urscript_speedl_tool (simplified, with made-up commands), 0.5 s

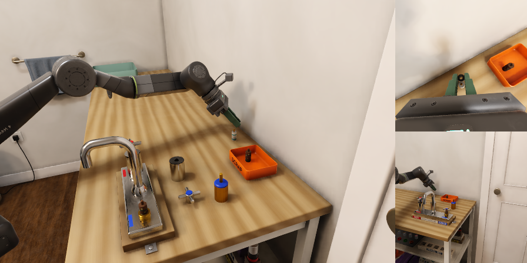R 123 367 820, 64 77 -8, -12 0 -99, 15. Camera 1262, -2 44 90, 100 5 0

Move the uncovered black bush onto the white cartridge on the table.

speedl(in_tool([-0.025, -0.002, 0.003, 0.00, 0.00, 0.00]), a=5)
rq_move(225)
